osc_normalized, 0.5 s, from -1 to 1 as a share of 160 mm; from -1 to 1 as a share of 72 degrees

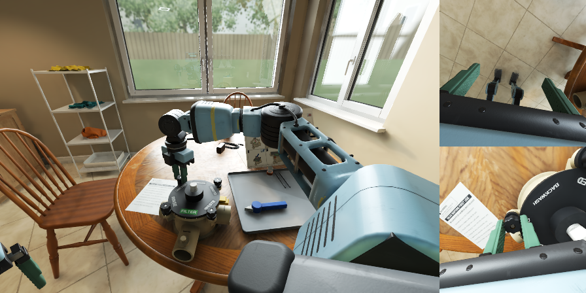R 583 -409 890, 0 0 -100, -100 5 0, 28. L 538 30 928, 0 0 -100, 0 -100 0, 110. Base. Head -56 27. Camera 188 -76 1269, 50 -74 -45, -83 -56 0

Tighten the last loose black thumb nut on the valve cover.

[0.004, -0.004, 0.000, 0.000, -0.002, -0.243, 1.00, 0.000, 0.000, 0.000, 0.000, 0.000, 0.000, -1.00, 0.000, 0.000, 0.000, 0.000, 0.000]
